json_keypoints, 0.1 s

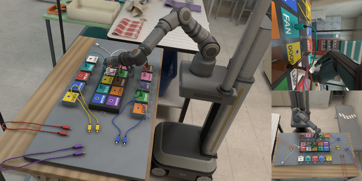R 571 208 112, 27 -63 -73, 96 21 17, 14, tips 13 20 104, 13 58 105, 6 37 61. Base. Camera 345 1190 780, 6 -77 -63, -98 -15 9
{"arm": {"points": [538.3, 284.3, 199.2, 554.2, 204.6, 109.3, 587.2, 211.9, 115.2], "thumb": [12.8, 20.5, 104.4], "index": [12.7, 58.2, 105.1], "middle": [5.6, 36.7, 60.9]}, "base": [0.0, 0.0, 0.000]}

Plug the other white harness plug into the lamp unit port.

{"arm": {"points": [534.3, 292.5, 211.7, 550.3, 212.8, 121.8, 583.1, 220.0, 127.7], "thumb": [12.6, 20.4, 104.6], "index": [12.7, 57.8, 105.1], "middle": [5.6, 36.7, 61.9]}, "base": [0.0, 0.1, 0.000]}
